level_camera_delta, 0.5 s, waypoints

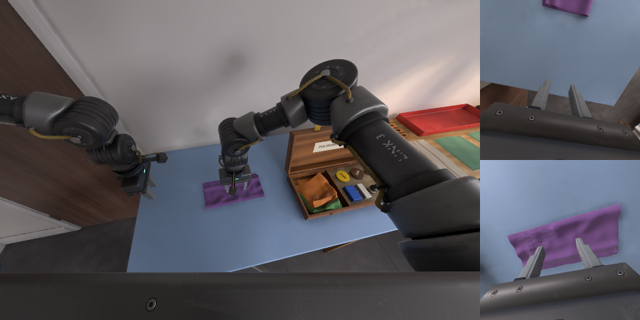R -18 584 317, 0 100 0, -98 0 -19, 61. L -302 493 259, 0 100 0, 20 0 -98, 36. Base. Head 0 52. Camera 645, 0 78 62, 100 0 0

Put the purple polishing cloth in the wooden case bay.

R492547505500495500500 L500500500 B500500500 E500500
